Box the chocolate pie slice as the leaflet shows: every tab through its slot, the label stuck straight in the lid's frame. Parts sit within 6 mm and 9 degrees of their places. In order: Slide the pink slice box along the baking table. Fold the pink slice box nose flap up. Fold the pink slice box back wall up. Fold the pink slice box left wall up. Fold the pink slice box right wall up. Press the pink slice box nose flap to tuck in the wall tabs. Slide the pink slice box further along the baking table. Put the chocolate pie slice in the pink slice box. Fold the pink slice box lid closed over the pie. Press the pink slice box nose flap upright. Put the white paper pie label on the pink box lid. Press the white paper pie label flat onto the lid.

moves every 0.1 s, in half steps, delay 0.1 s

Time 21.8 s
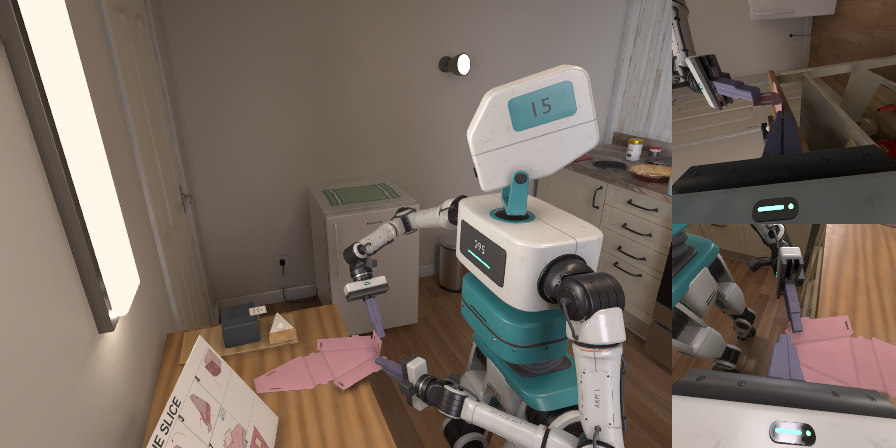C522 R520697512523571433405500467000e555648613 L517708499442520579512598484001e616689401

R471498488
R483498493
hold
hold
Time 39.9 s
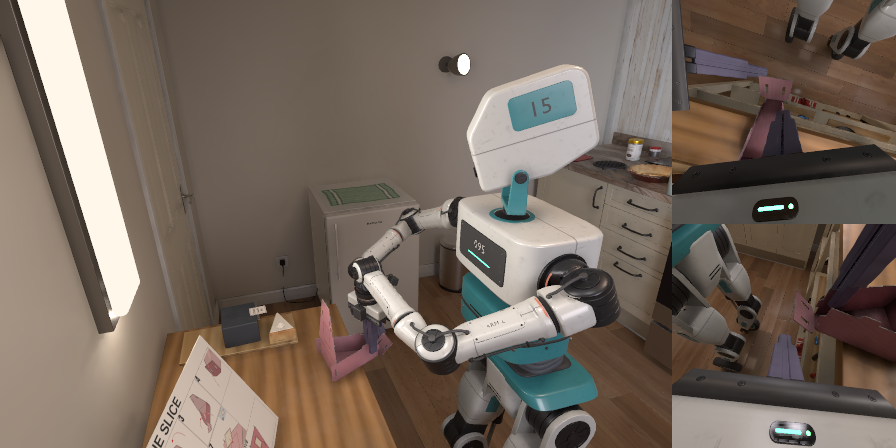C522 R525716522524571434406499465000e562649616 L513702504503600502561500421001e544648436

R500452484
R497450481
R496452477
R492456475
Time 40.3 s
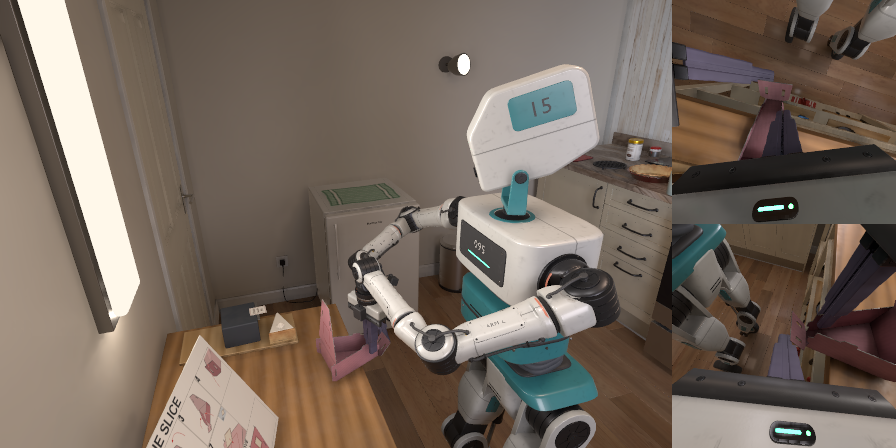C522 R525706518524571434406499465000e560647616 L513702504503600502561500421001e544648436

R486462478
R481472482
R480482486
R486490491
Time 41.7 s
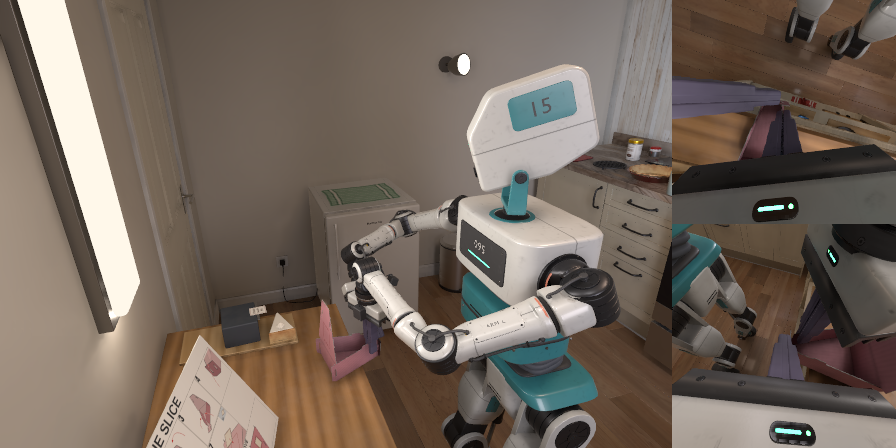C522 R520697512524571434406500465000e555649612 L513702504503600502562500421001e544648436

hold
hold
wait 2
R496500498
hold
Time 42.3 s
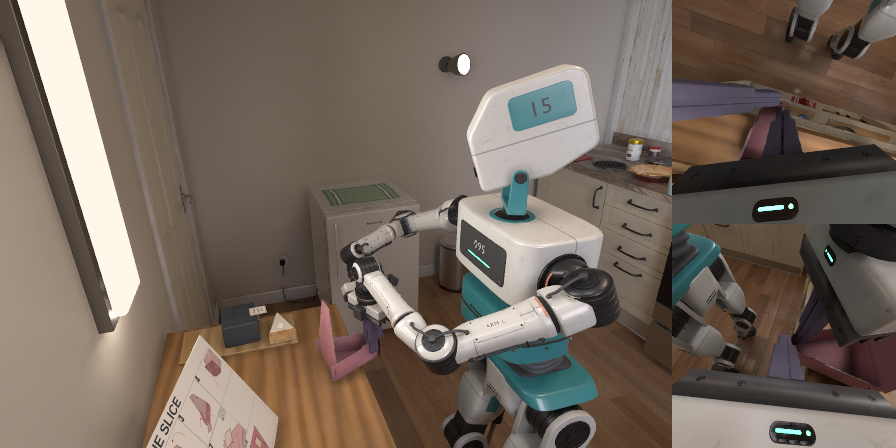C522 R520697512524571434406500465000e554650611 L513702504503600502562500421001e544648436

hold
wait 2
R496500498
hold
R496500498
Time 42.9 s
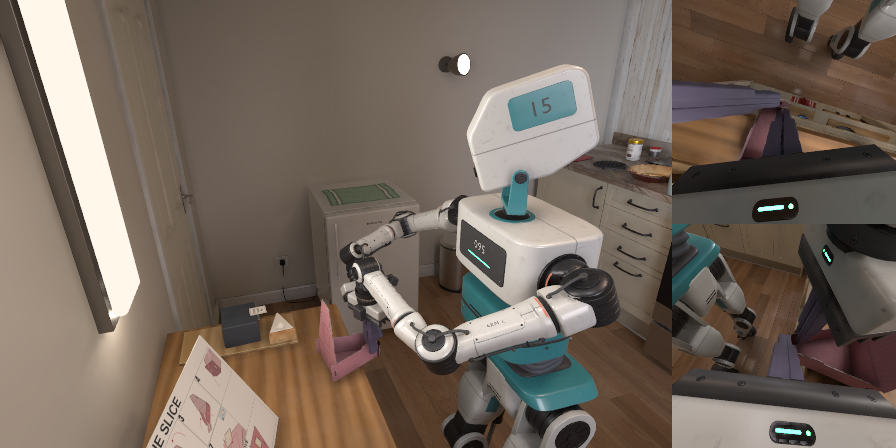C522 R519697511524571434406500465000e554650611 L513702504503600502562500421001e544648436

R496500498
hold
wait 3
R500500500
hold
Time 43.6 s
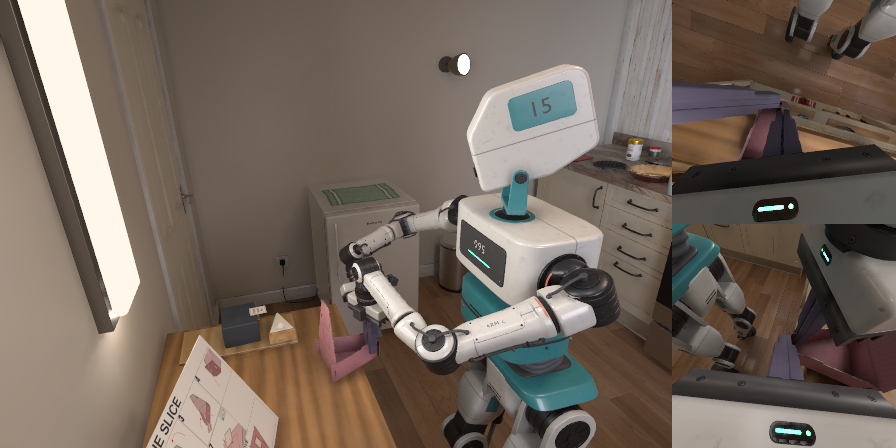C522 R519697511524571434406500465000e554650611 L512702504503600502562500421001e544648436

R501500501
R504500502
R504500502
R507500502
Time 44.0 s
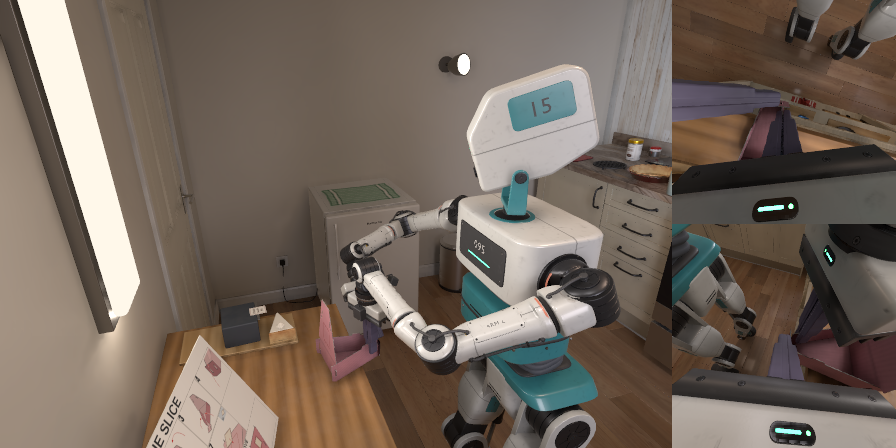C522 R520697512524571434406499465000e554650611 L513702504503600502562500421001e544648436

R508500503
R508500503
hold
hold
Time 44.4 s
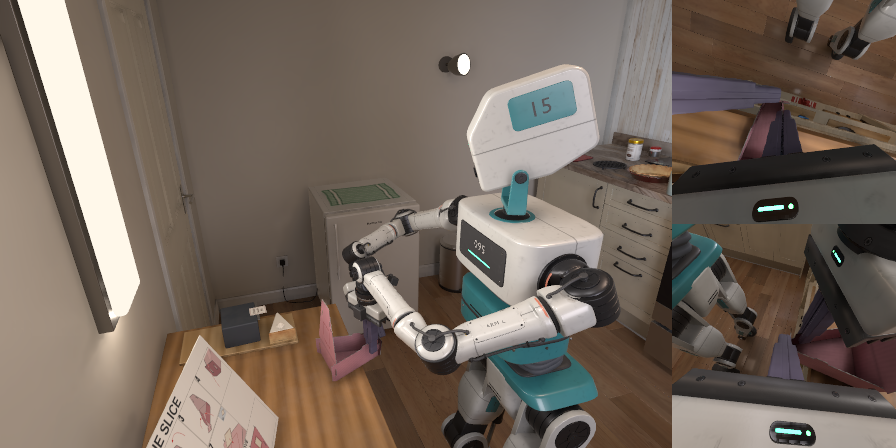C522 R521697512524571434406499465000e556649612 L513702504503600503561500421001e544648436

hold
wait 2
R508502503
R518504505
R519506507
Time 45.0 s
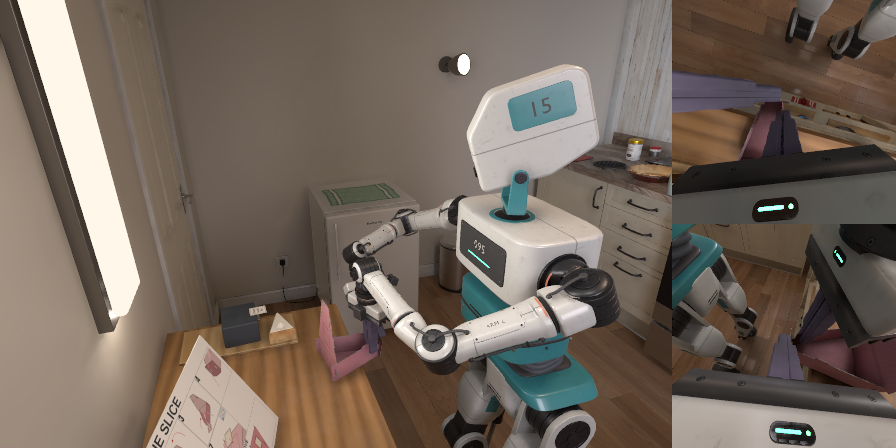C522 R521697512524571434406499465000e556648613 L513702504503600503561500421001e544648436

R518508505
R517510507
R518510505
R517510507
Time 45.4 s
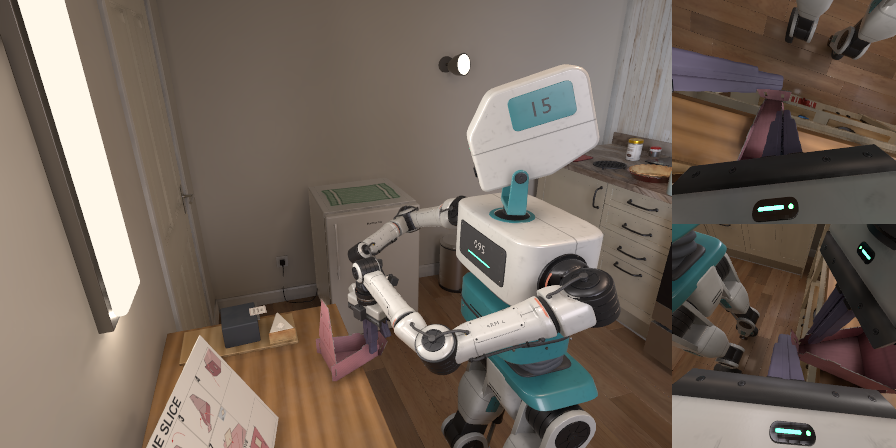C522 R526699514524571434406499465000e559646615 L513702504503600503561500421001e544648436

R514512507
R508508503
hold
hold
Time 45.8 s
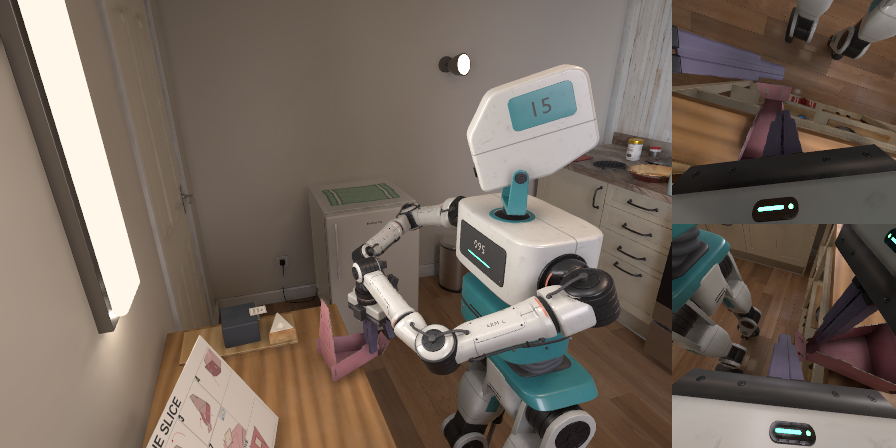C522 R529701515524571434406499465000e561645617 L513702504503600503561500421001e544648436

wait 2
R486490493 L499500501497500500500e496490504
R471480488 L499500501496500498500e494484505
R464480486 L499500501e496488504
R465486488
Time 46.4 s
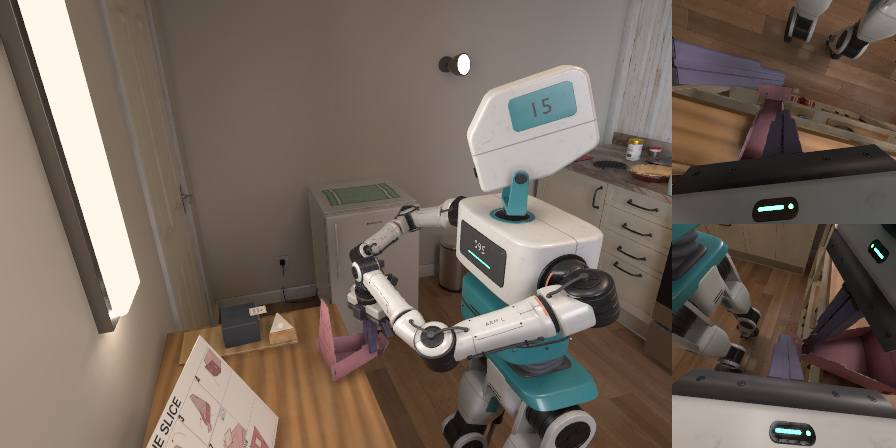C522 R526699514524571434406499465000e559647615 L513702504503600501561499421001e543646437

R474494491
R481498493
R485500495
R488500495
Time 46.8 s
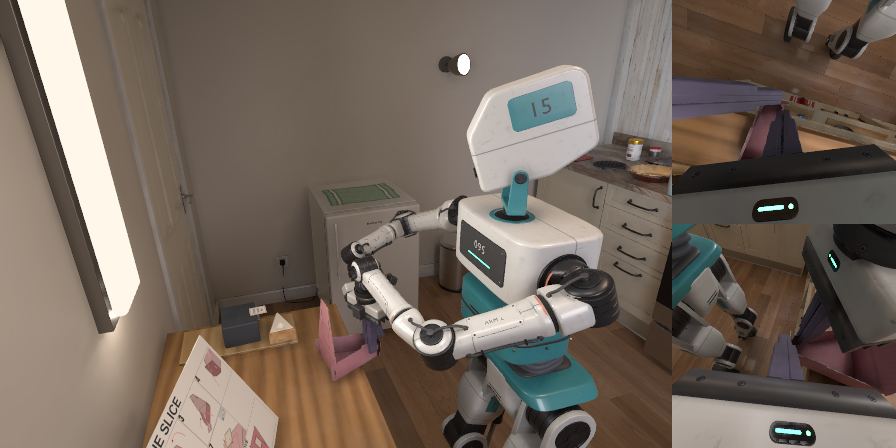C522 R520697512524571434406500465000e554650611 L512702504503600501561499421001e543645437

R486500496
R486500496
hold
hold
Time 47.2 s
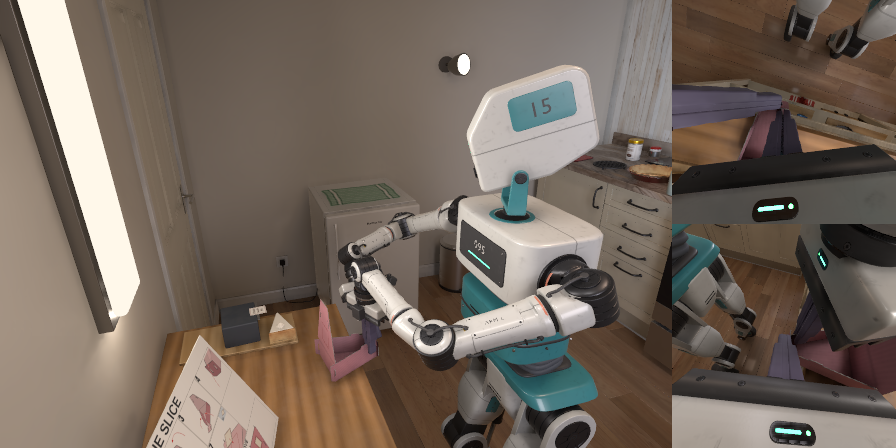C522 R518697511525571434406500465000e553651610 L512702504503600500562499422001e543645437

hold
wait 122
R499500501
R503500503
R508500503
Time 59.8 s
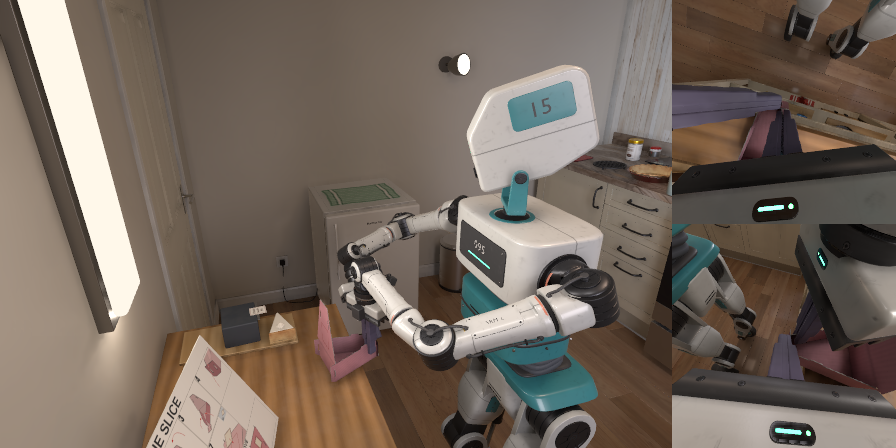C522 R518697511525571434406500465000e553651610 L512702504503600501562499422001e543645437

R512500505
R521500508
R525500510
R518500505
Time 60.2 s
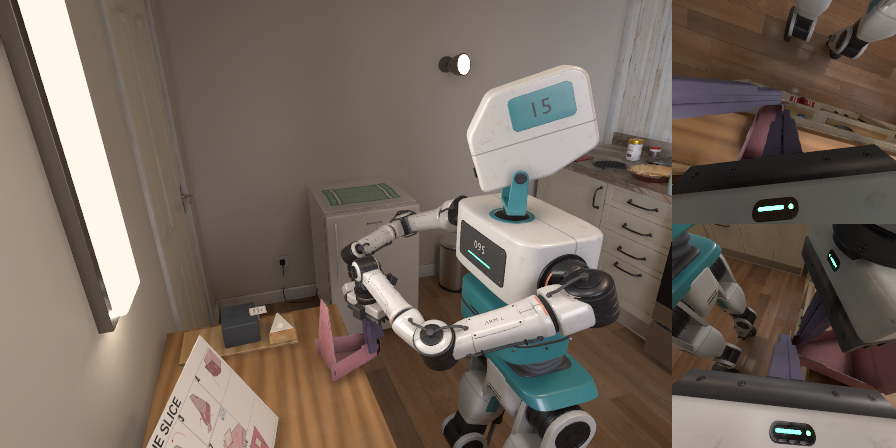C522 R521697512524571434406499465000e555649612 L512702504503600501562499421001e543646437

R507500502
hold
hold
hold
R510504505
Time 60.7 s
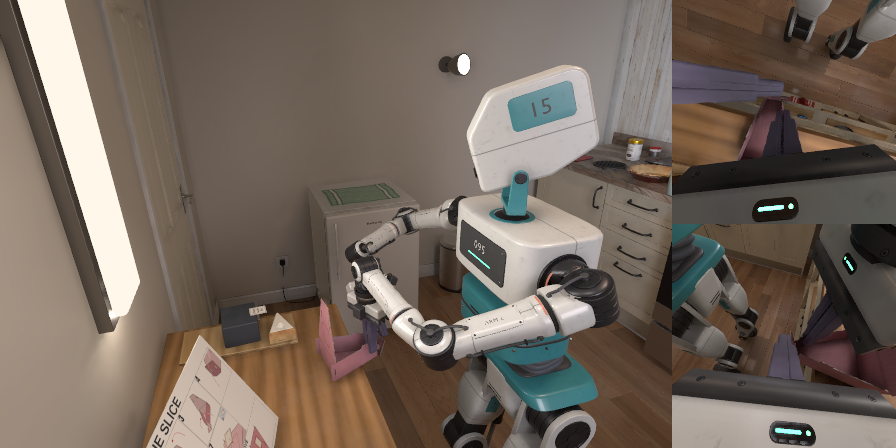C522 R523697513524571434406499465000e557648614 L513702504503600501561499421001e543646437

R518506508 Le496490496
R523506511
R522506510 L500500500501500501500e495486491
R514504507 L501500499e498492489
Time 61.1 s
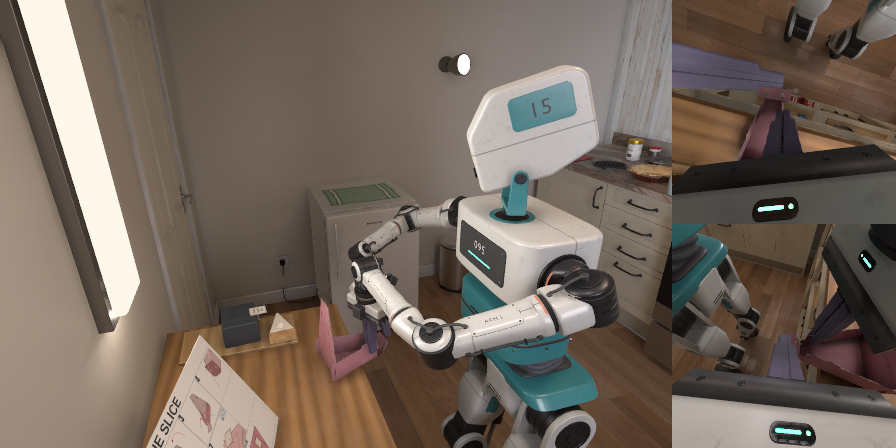C522 R527698514524571434406499465000e559646616 L512702504503600501562499421001e542644436

hold
L500500500503500500500
hold
hold
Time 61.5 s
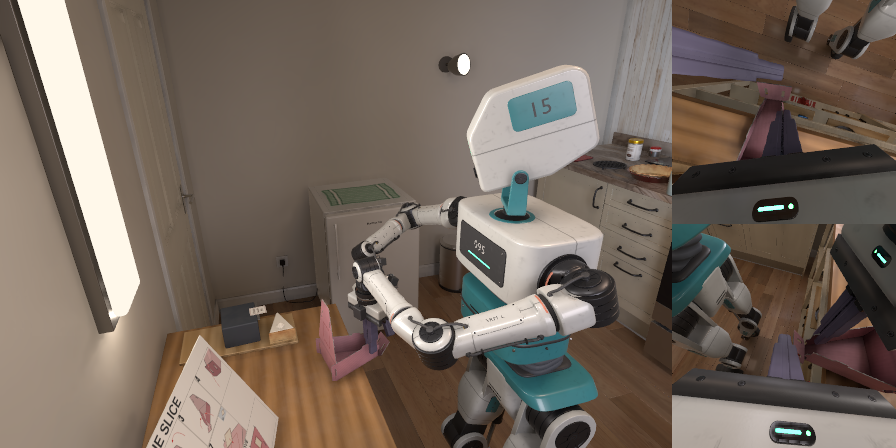C522 R528698515524571434406499465000e561644617 L513702504502600502561500421001e542643435

hold
R492486539500498500500 L472500493500502500500
R485470577 L446500487500504500500
R478458586500498500500 L436498485500504500500
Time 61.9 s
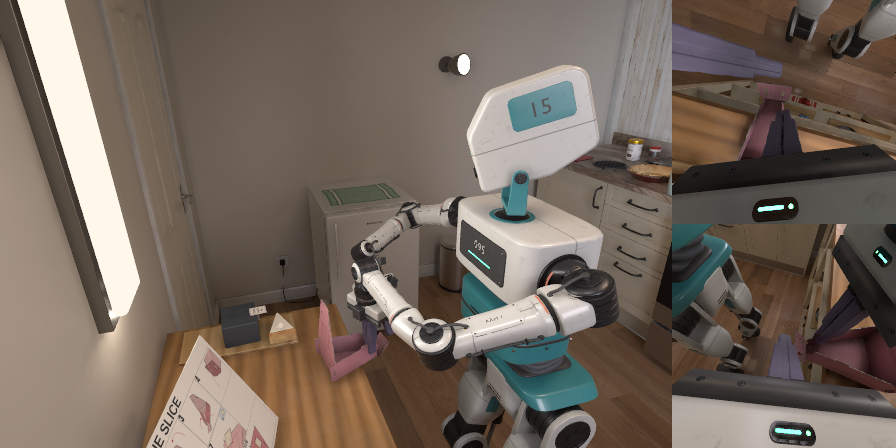C522 R528697518524571434406499465000e562642618 L510702503502600502561500421001e542643435

R472452581 L436500488500504500500
R468448576 L434498486500504503500
R470450569 L440500486500504503500
R480468541 L462500491
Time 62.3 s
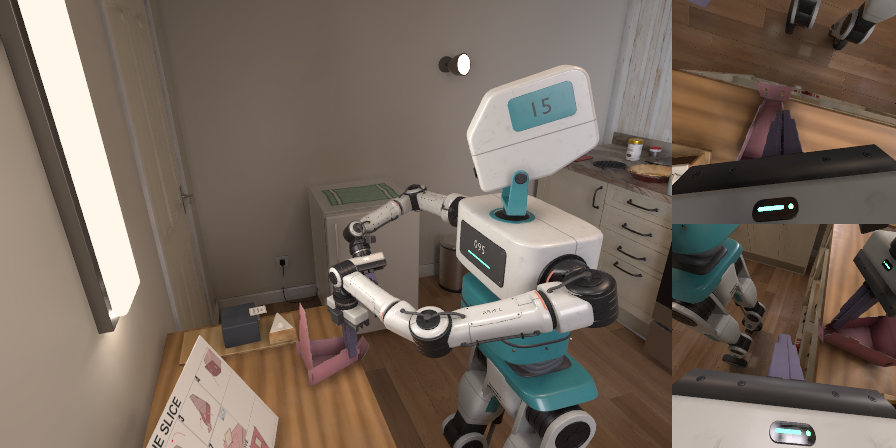C522 R523688535525571434407499464000e566628623 L498702500503600502559500419001e541638440

R493488514
hold
hold
L500500500500500500513
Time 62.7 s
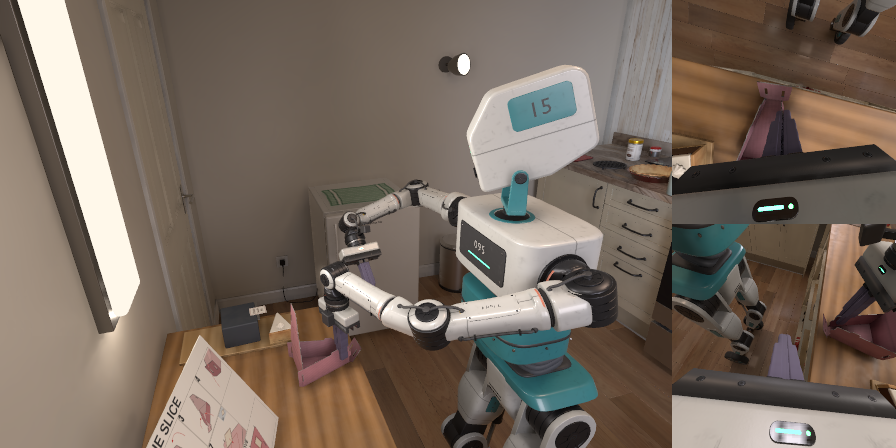C522 R519683542525571434407499464000e567625624 L492702499502600502558500418001e541636442

hold
hold
hold
hold
hold
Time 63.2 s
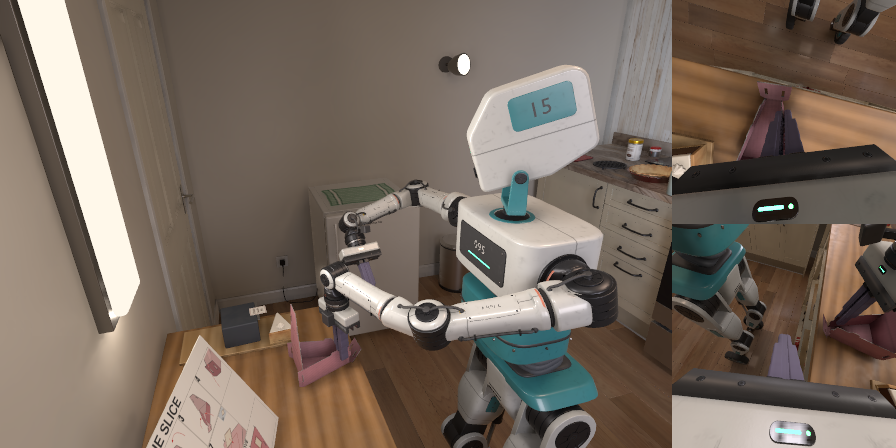C522 R519683542525571434407499464000e567625624 L492702499502600502558500418014e541636442

R499500499501498501518
R489492491505486514500
R480484483512474529537
R476482482516470534500
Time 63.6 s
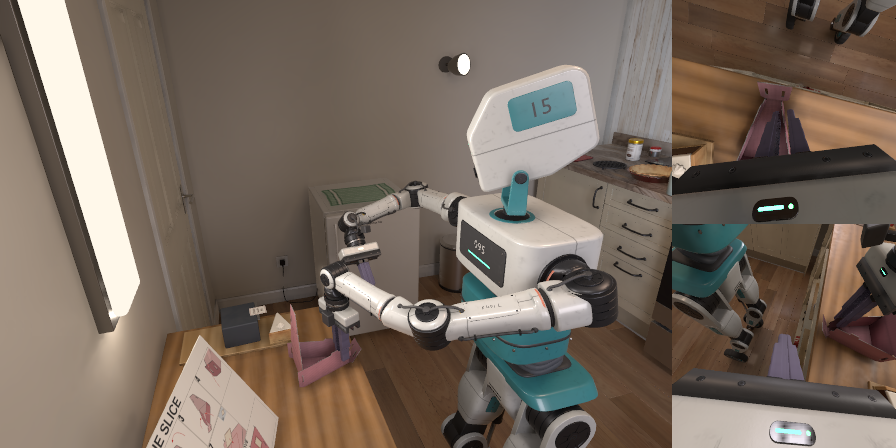C522 R518682541524573436408496460001e566627623 L492702499502600502558500418014e541636442

R476480482516468534532 L500494500
R476480482516466534500 L500468500
R476480482517466531518 L500438497
R477482480518464529500 L501424486500504500500
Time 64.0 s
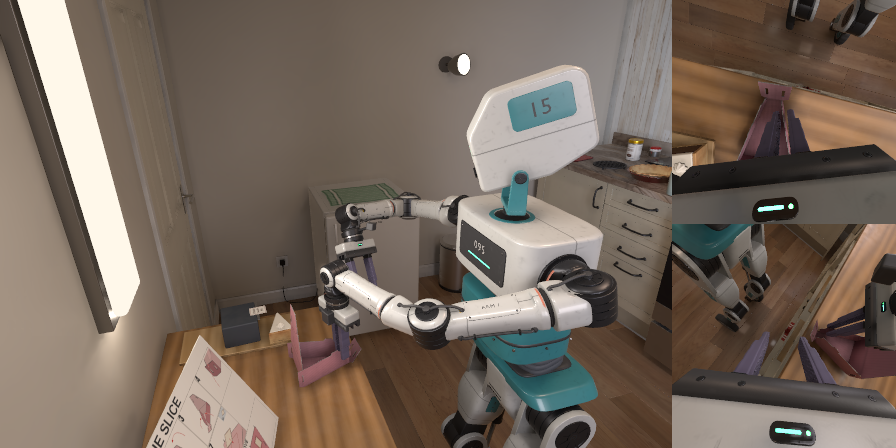C522 R513678537518585451424480438055e557636618 L491699499502600502558501418014e540635442

R477482480518464527519 L503424473503508500497
R476480479520462525500 L509434447506514500500e494488436
R476480479520462525518e440490457 L512442420506520500500e503494409
R476480479520462522500e446470463 L514448407506522500500e505478397
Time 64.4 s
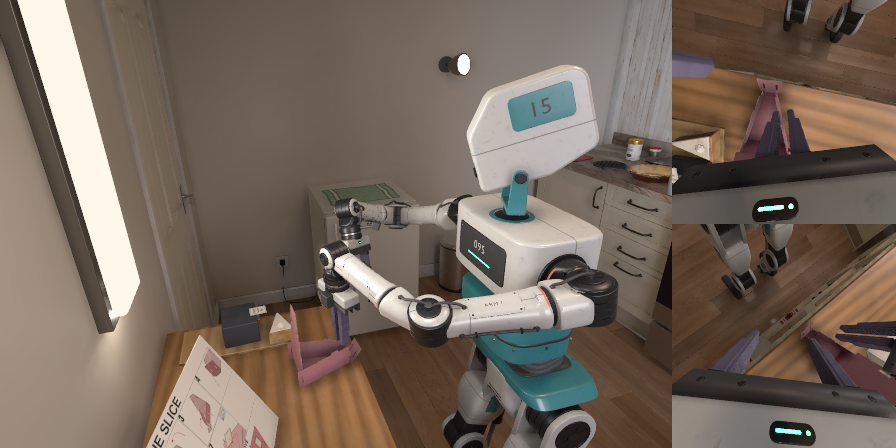C522 R508673533510594468450477417092e543641608 L492683492502600504552503415014e539629433

R476480482523460520518e448460463 L514448407506524500500e509468399
R476480482522460518500e451456460 L514450407507524499500e517462402
R478482482520464517500e460458464 L514450407508524501497e523464408
R488490489514478509500e477474480 L514450407507524502500e532460413
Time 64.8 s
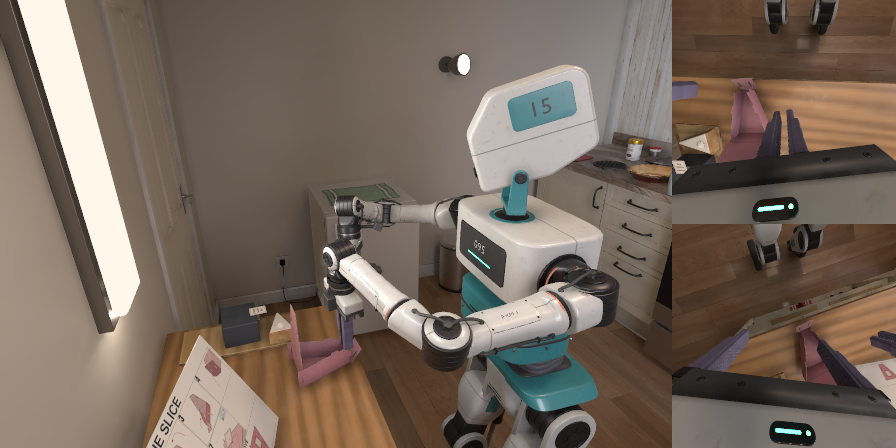C522 R502669528502599486480486403128e532633599 L495672472501600509537508407011e541623410

L514448410507522502500e536466420
L514448410507522502500e538474429
R500500500 L513450409507524502494e541466434
L514450407505524503500e542464442
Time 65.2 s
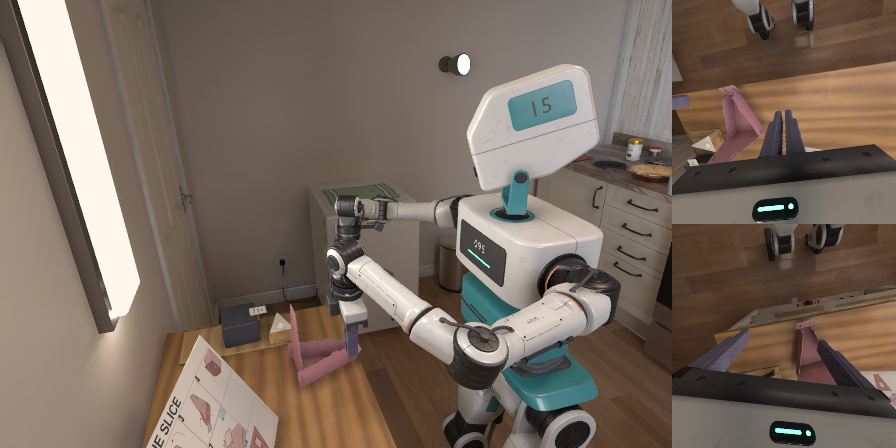C522 R501668527499600492491492401128e529629596 L499660452500599515520515403006e549616392

L513448409505522503500e547468445
L514448410505522503500
L512452414505522503500e538480461
L509472447504514502500e524486476
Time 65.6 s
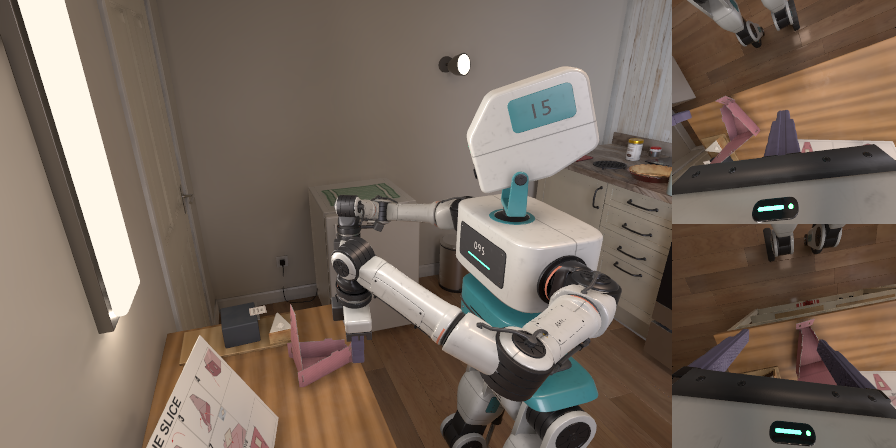C522 R501668527499600492490491401128e529630596 L502649432501598520502520402000e559610379

L503490482e507492493
Le503494500
hold
hold
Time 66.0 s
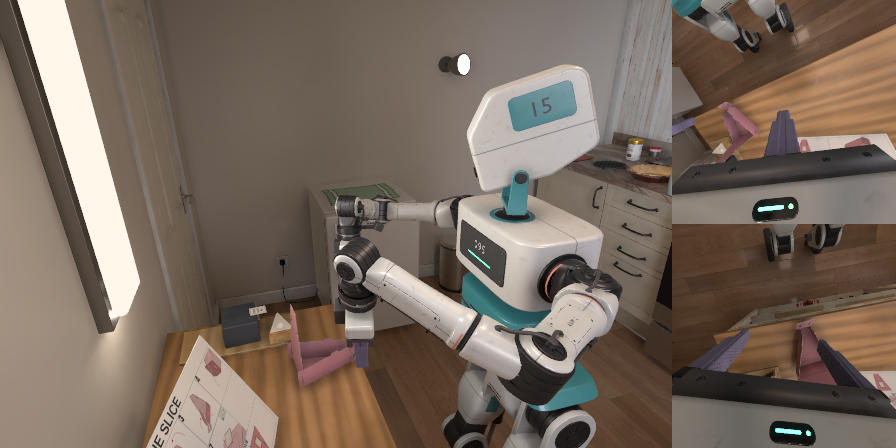C522 R501668527499600492490492401128e529630596 L503645425501598522496522402000e563607376

hold
hold
B500500498
B500500493
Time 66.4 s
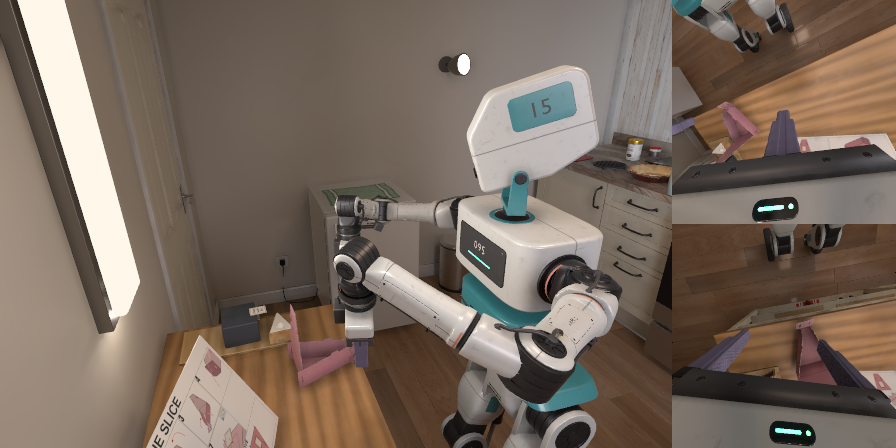C522 R501668527499600492490491401128e529630596 L503645425501598521496522402000e563607376

B500500485
B500500476
R500500503 L500500503 B500500468
B500500461
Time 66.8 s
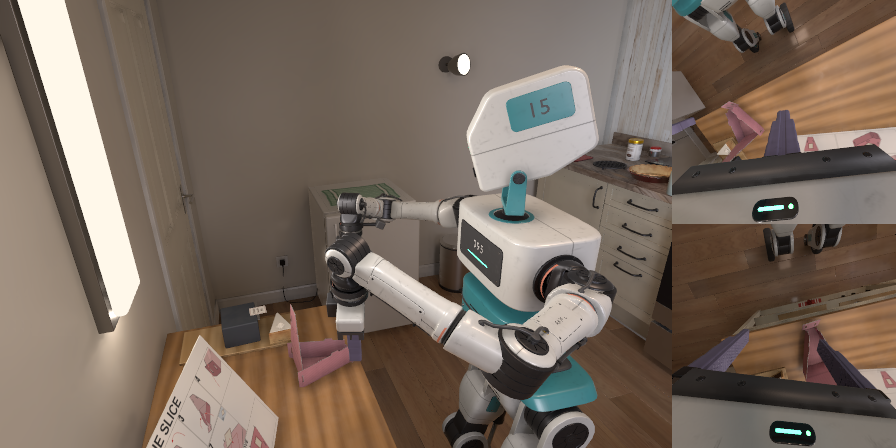C522 R503668533499600492485492402128e533630600 L499645431502598521490522403000e558607379

L499500501 B500500454
L499500501 B500500447
B500500441
R501500501 B500500436
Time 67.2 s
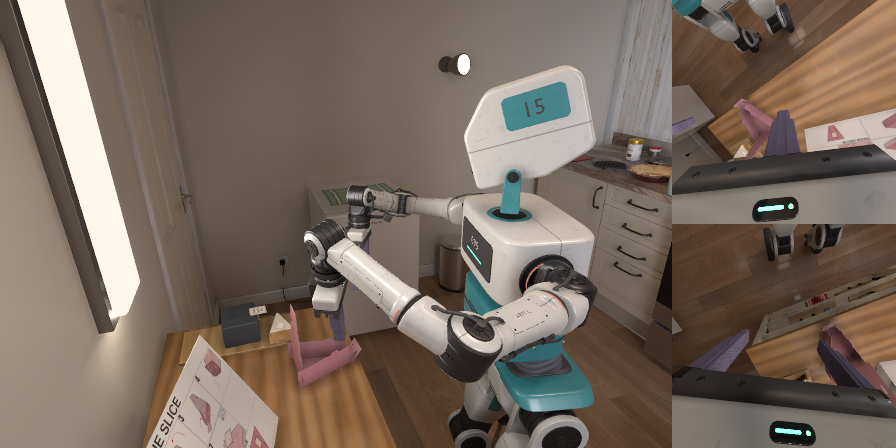C522 R510668550497600492470491405128e549630610 L491645450506598521476522405000e542607388

B500500431
B500500427
B500500424
B500500421
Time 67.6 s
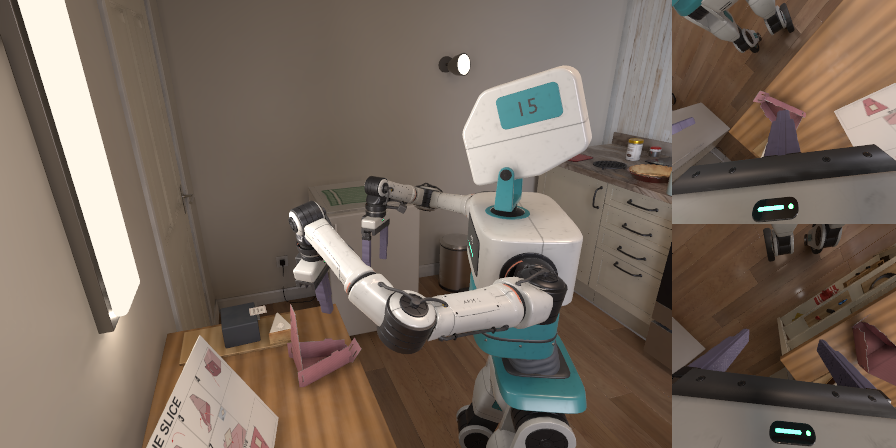C522 R524668571496600493451491413128e575630622 L484645477510598519456521413000e522607406

B500500419
L501500501 B500500418
B500500418
B500500419
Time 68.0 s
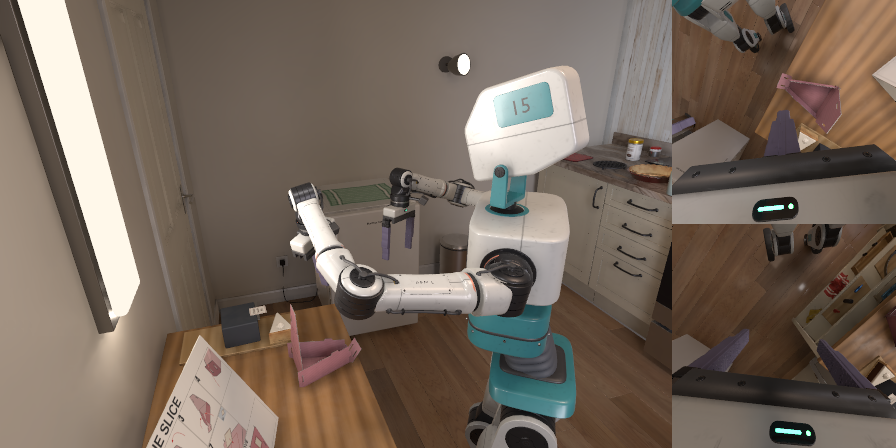C522 R546668591494600494431491428128e607630628 L484645510514598516436521426000e503607431

B500500420
B500500422
B500500425
B500500429
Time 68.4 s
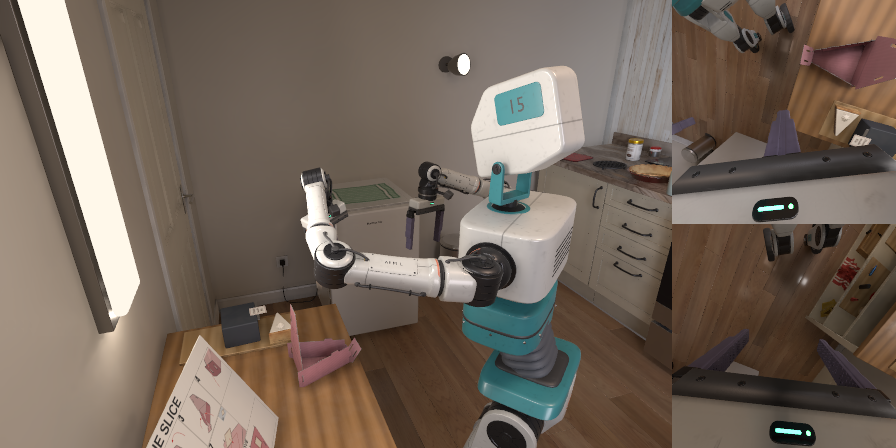C522 R572668605492600496416491447128e640630625 L492645541518598512420521444000e491607461

B500500434
B500500439
B500500445
L499500499 B500500451
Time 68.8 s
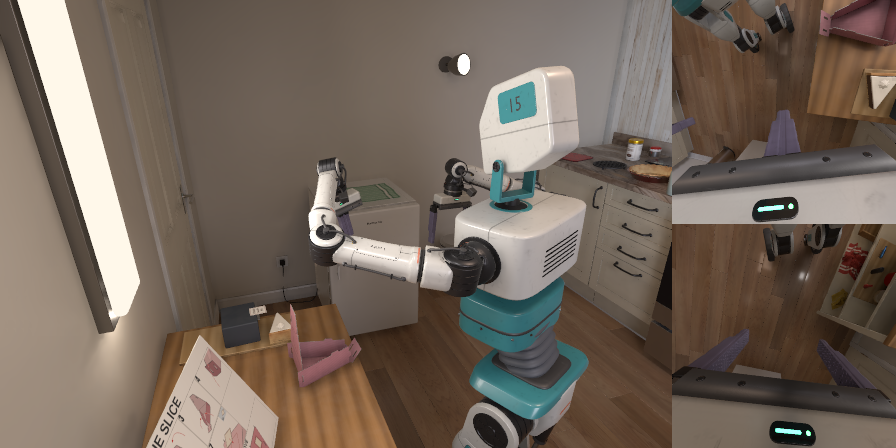C522 R594668611492600497407491465128e666630618 L504645564520598508411521461000e487607487

B500500458
B500500465
B500500472
R497500500 B500500480
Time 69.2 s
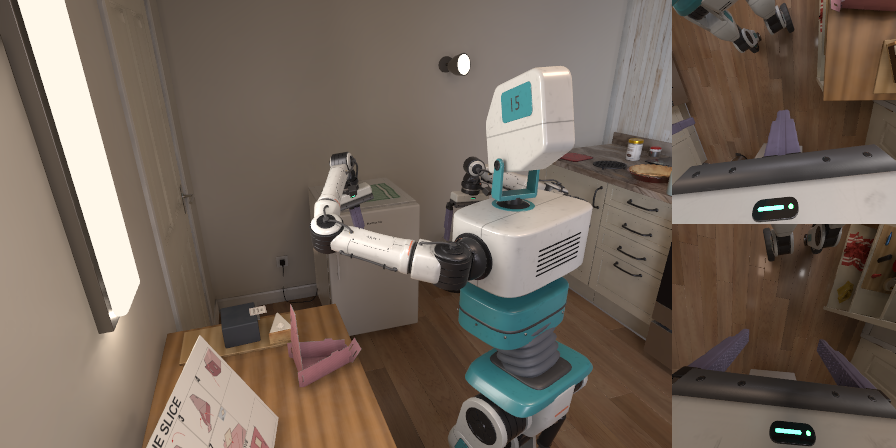C522 R609668613491600498403491476128e682630610 L513645577520598506406521472000e487607503

L499500499 B500500489
B501500496
B507500500
B516500501
